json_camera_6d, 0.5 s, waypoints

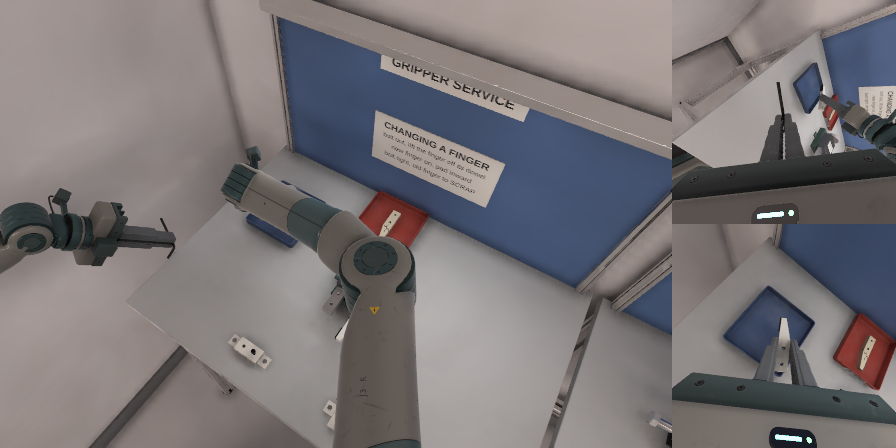R -118 -33 1044, 20 14 97, 98 -2 -20, 21. L -367 34 928, 61 10 79, 59 -72 -36, 5. Base. Camera 906, -1 -58 -81
{"right": {"position": [-0.118, -0.033, 1.044], "rotation": [0.014, -0.989, 0.145, 0.980, -0.016, -0.199], "gripper": 0.021}, "left": {"position": [-0.367, 0.034, 0.928], "rotation": [-0.532, -0.686, 0.496, 0.591, -0.720, -0.363], "gripper": 0.005}, "base": [0.000, 0.000, 0.000]}

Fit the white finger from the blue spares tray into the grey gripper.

{"right": {"position": [-0.085, 0.009, 0.977], "rotation": [-0.678, -0.645, 0.352, 0.734, -0.611, 0.295], "gripper": 0.000}, "left": {"position": [-0.367, 0.034, 0.928], "rotation": [-0.532, -0.687, 0.495, 0.592, -0.720, -0.362], "gripper": 0.000}, "base": [0.000, 0.000, 0.000]}
